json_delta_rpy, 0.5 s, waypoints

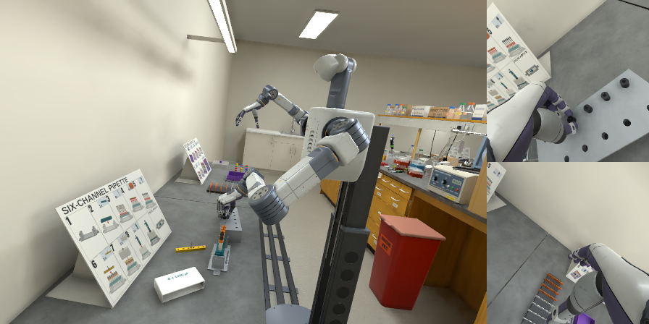R 376 -409 462, 0 0 -100, 100 0 0, 96, tips 15 -12 123, 21 106 124, 4 106 125, -13 107 122, -28 104 102. L 444 -22 73, 0 0 -100, -100 -6 0, 2, tips 15 -35 125, 16 -60 125, 6 -44 74, -10 -41 66, -21 -39 60. Base. Camera 434 1026 565, -4 -98 -22, -99 2 12

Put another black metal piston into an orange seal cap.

{"right": {"position": {"x": 0.2, "y": 0.0, "z": 0.0}}, "left": {"position": {"x": 0.0, "y": 0.2, "z": 14.5}, "grip": 0.00, "thumb": {"thumb_x": 1.0, "thumb_y": -8.4, "thumb_z": -2.5}, "index": {"index_x": 0.9, "index_y": 6.5, "index_z": -2.6}, "middle": {"middle_x": 0.1, "middle_y": -0.1, "middle_z": -5.2}, "ring": {"ring_x": 0.1, "ring_y": 0.0, "ring_z": -5.3}, "little": {"little_x": 0.6, "little_y": 0.0, "little_z": -5.2}}}
